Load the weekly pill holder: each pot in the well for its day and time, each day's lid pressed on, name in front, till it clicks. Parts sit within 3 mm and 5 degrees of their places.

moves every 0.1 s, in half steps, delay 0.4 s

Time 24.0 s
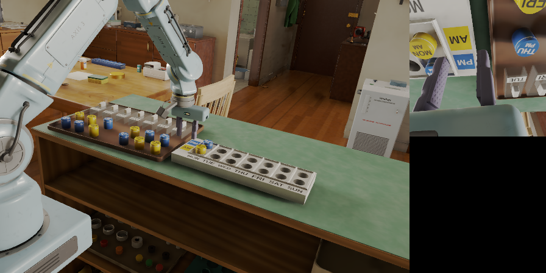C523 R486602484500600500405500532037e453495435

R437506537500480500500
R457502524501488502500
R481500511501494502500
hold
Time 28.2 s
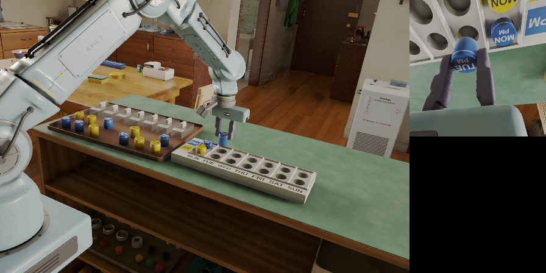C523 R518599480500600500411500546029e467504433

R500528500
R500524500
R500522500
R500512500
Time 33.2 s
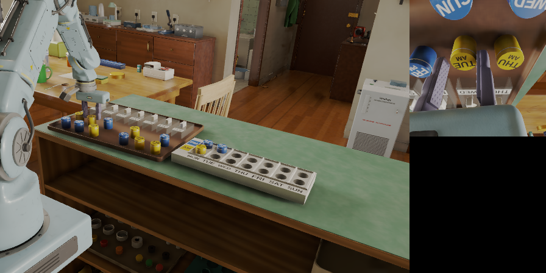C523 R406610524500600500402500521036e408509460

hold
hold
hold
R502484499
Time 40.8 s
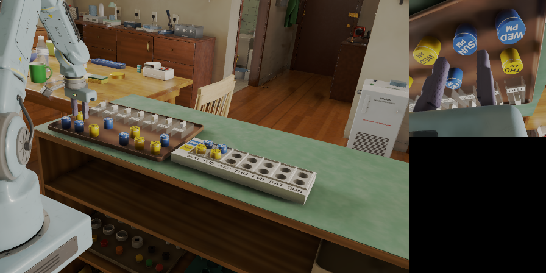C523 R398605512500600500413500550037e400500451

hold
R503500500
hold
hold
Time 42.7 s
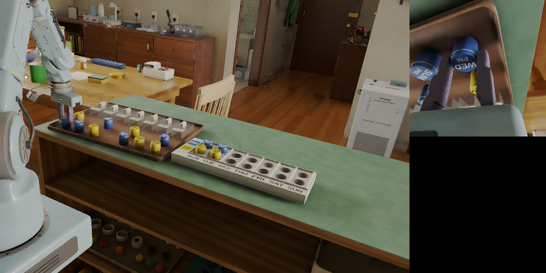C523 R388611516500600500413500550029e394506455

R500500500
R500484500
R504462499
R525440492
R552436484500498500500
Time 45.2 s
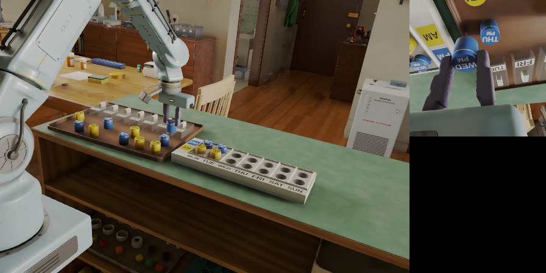C523 R481595488500600500412500547029e445493437

R606506466
R600508468500498500500
R575514477
R546514486
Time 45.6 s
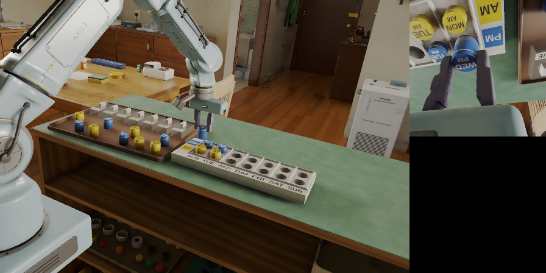C523 R505596481500600500411500546029e458497434

R519508494
hold
R500500500
hold
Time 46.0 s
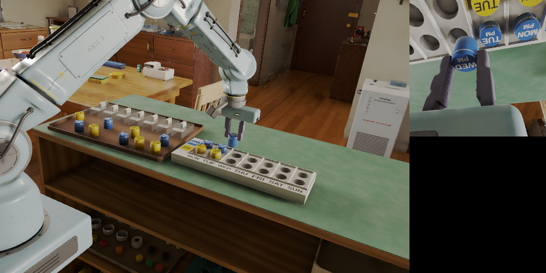C523 R526598475499600500411499546029e471505431

hold
hold
hold
R497500500
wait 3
R503518500
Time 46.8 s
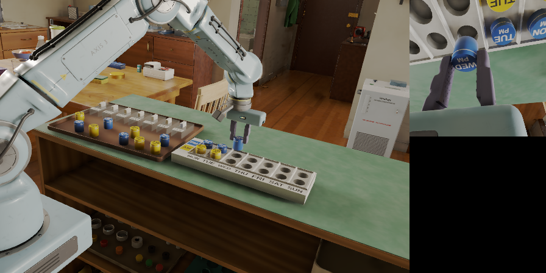C523 R528599474500600500411500546029e472506431

R503534500
R503536500
R500526500
R500522500
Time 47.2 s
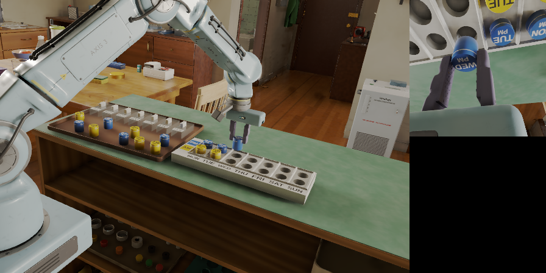C523 R528599474500600500411500546029e472506431

R500522500
R500514500
hold
hold
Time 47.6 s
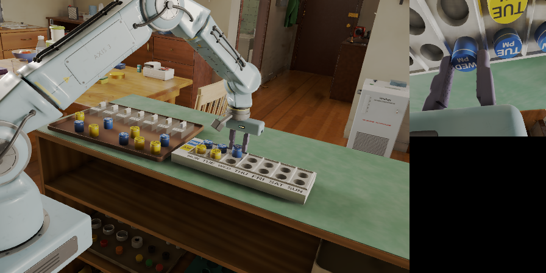C523 R528606474500600500411500546029e474510433

R500500500500500500510
R500500500500500500508
hold
hold
hold
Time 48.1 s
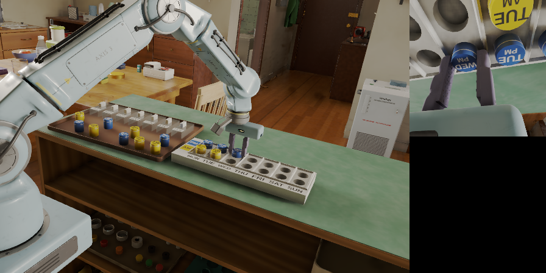C523 R528608474500600500411500546029e475511433

hold
R498484501
R490470504
R458468510500496500500
R426478519500494500500
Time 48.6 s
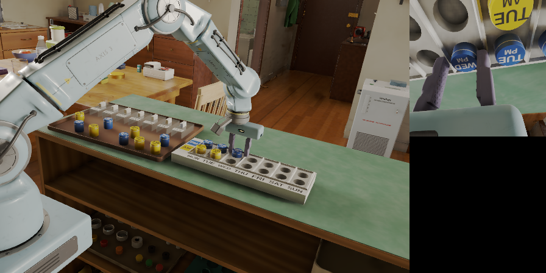C523 R528608474500600500411500546037e475511433

R406488526500494500500
R402498528500492500500
R400504529500492500500
R399504527500492500500
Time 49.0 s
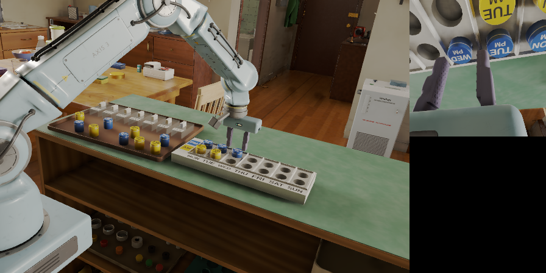C523 R524604475500600500410500544037e471507433

R399502527498490501500
R397502529498490501500
R399504527500492500500
R399502527500492500500e438486517
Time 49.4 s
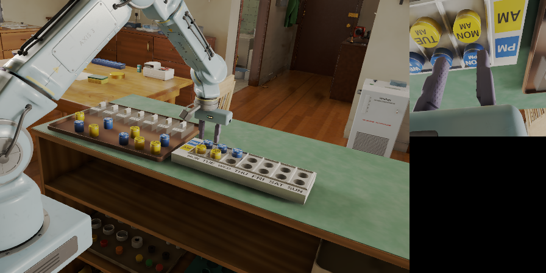C523 R503602481500600501408500540037e459499435

R397502529500492500500
R397504529500492500500
R400502526500492500500
R399502527500492500500
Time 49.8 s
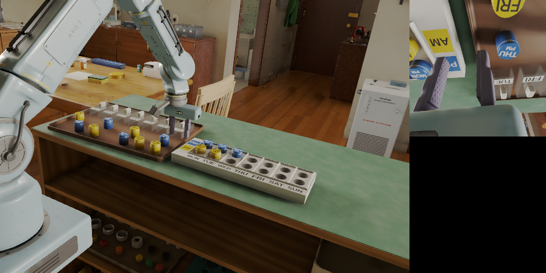C523 R480603486500600500406500533037e448495438

R399504527500492500500
R399504527498492501500
R397502529498490501500
R402502528500490500500
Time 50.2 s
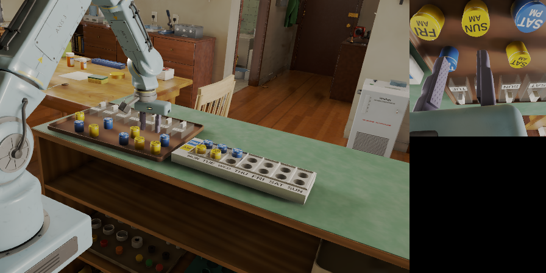C523 R458604492500600500404500527037e434493441

R399504527501492502500
R405504525501492502500
R431502518500494500500
R455500513500496500500
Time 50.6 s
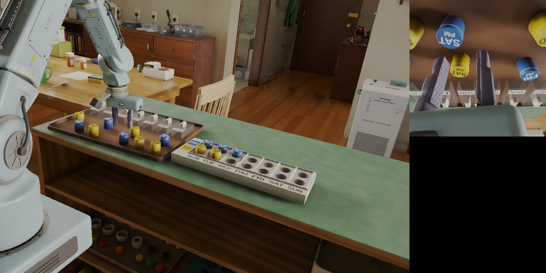C523 R435604497500600500402500521037e422493444

R480500507
hold
hold
hold
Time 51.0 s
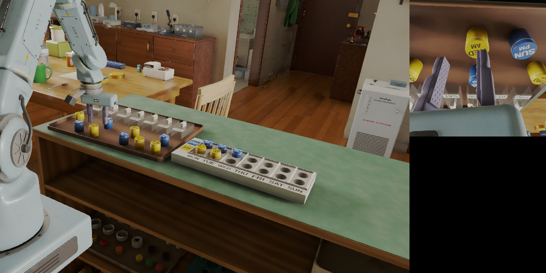C523 R416605502500600500401500515037e412494447

R500500500
R500508500
R501522502
R503530500
R504526499
R504516499500500500489
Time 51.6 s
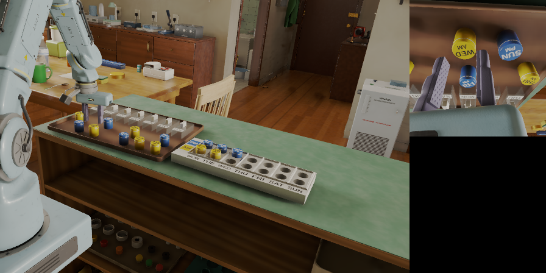C523 R413605503500600500401500514037e410495447

R503508500
hold
hold
hold
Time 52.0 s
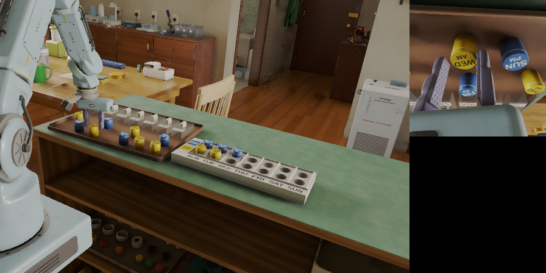C523 R414610503500600500401500514037e411497450

R500500500500500500496
hold
hold
R503484500500502500500
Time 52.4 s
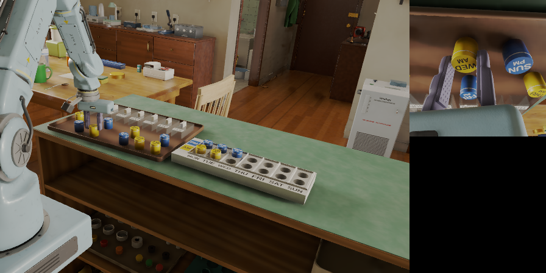C523 R414611503500600500401500514029e411498450

R510468496500504500500
R533452487500506500500
R561448476500508500500
R584456469500508500500
R592474465500508500500
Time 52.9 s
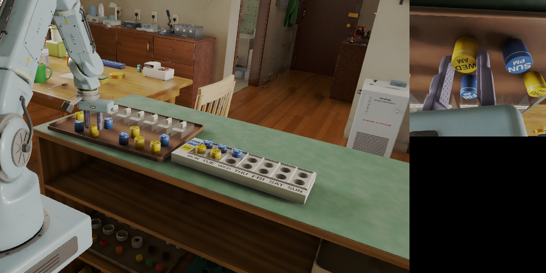C523 R414610503500600500401500515029e411497450

R596486464500508500500
R597492463500508500500
R596496464500508500500
R597498463499508498500
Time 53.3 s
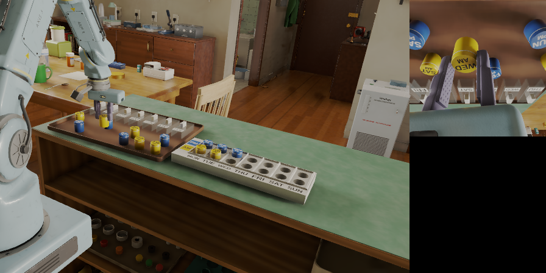C523 R426600499500600500402500520029e417491442

R600500463499508498500
R599500464500506500500
R600500463500508500500
R597500463500508500500
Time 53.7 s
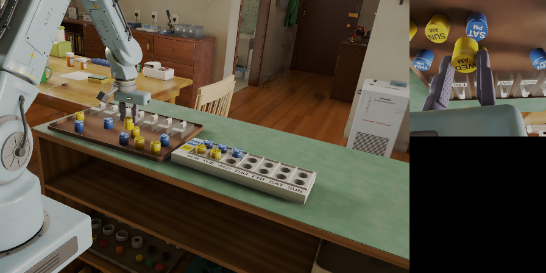C523 R447598491500600500404500526029e428488437

R596500464500508500500
R596500464500508500500
R600500463500508497500
R597500463500508500500
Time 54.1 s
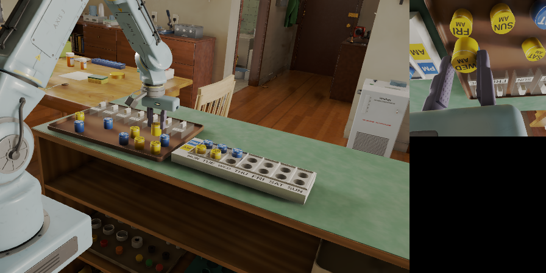C523 R470597483500600500405500532029e440489434

R597500463500508500500
R596500464500508500500
R596500464500508500500
R590502466502506499500
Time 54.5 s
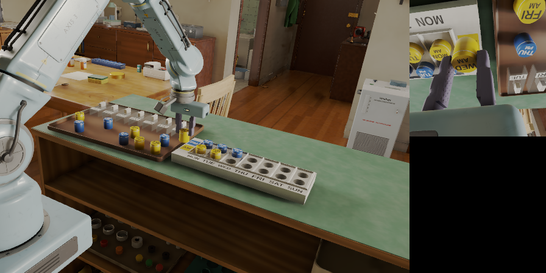C523 R491598475500600500407500537029e451491431

R567506473500506497500
R538510485
R516508494500502500500
hold
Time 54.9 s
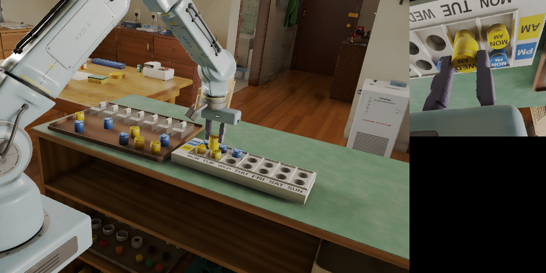C523 R513597468499600500410499543029e463496428

hold
hold
hold
R501516502e502510511
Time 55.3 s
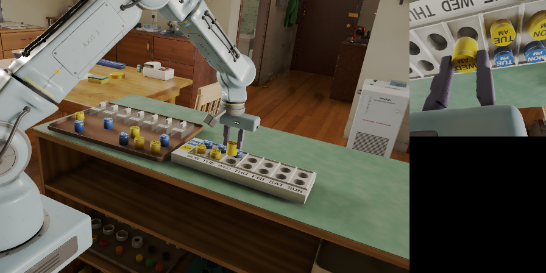C523 R523599464500600500411500546029e469500426

R501532502
R501534502
R500528500
R500524500
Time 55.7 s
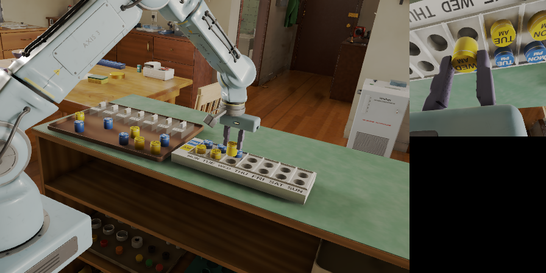C523 R523599464500600500411500546029e469500426

R500520500
R500512500
hold
hold
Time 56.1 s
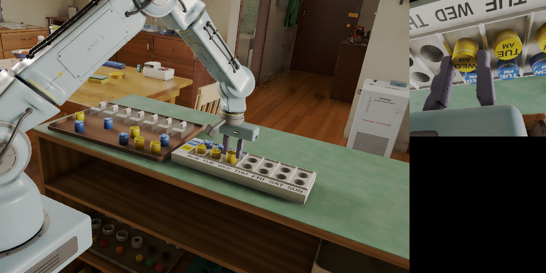C523 R523607464500600500411500546028e471503429

hold
R500500500500500500510
R500500500500500500508
hold
hold
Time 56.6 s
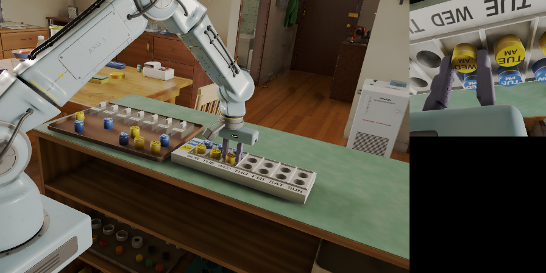C523 R523609464500600500411500546028e472505430

hold
hold
R498484501
R491468505
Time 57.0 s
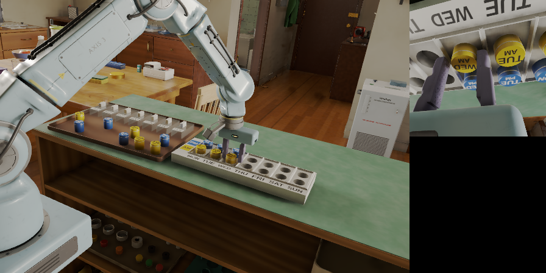C523 R523609464500600500411500546037e472505430

R466466522500504500500
R439472540500506500500
R421484553500508500500
R414494557500510500500
R411502559498510501500
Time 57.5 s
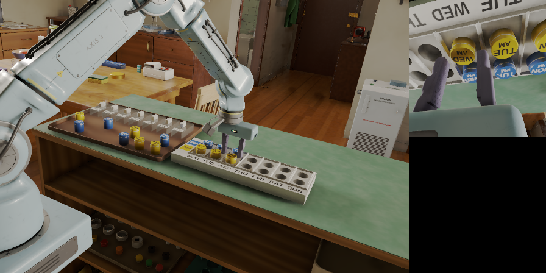C523 R522604465500600500411500546037e470503429

R410500561498510501500
R412502561500510500500
R413504558500510500500
R413506558500510500500
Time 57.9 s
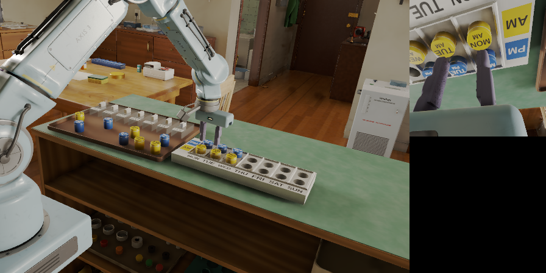C523 R504602476500600500415500552037e459498434

R420508554500510500500
R441514541501508502500
R466514525501504502500
R485508510500502500500
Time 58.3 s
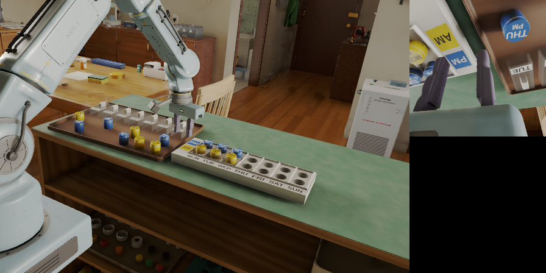C523 R484602489500600500419500559037e447497441

hold
hold
hold
hold
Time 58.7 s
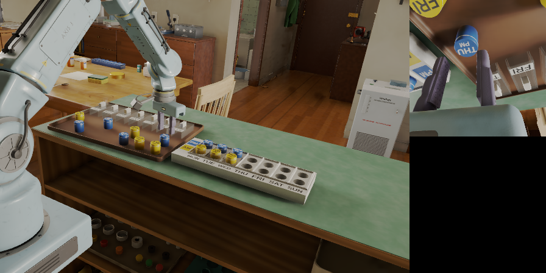C523 R473605497500600500422500563037e439499446

hold
R499516498
R499532498
R502532499
R503520497500500500489
